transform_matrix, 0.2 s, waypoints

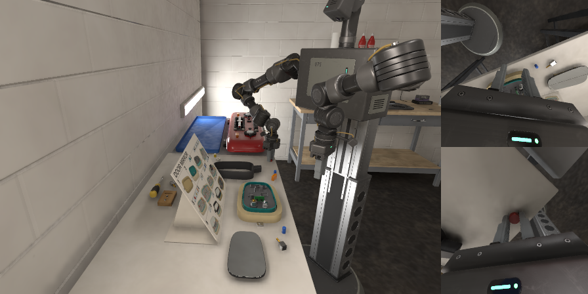R 121 -334 17, 0 0 -100, -97 -24 0, 21. L 367 199 213, 1 0 -100, 95 32 1, 32. Base. Camera 1093 736 625, -47 -81 -35, -86 51 0
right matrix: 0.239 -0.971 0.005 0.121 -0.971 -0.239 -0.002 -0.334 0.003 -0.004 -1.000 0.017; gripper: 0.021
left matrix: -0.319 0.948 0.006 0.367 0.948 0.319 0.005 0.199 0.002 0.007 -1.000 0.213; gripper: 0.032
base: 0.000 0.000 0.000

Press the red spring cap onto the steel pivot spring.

right matrix: 0.248 -0.969 -0.004 0.140 -0.969 -0.248 0.000 -0.312 -0.001 0.004 -1.000 0.037; gripper: 0.000
left matrix: -0.319 0.948 0.006 0.368 0.948 0.319 0.004 0.199 0.002 0.007 -1.000 0.213
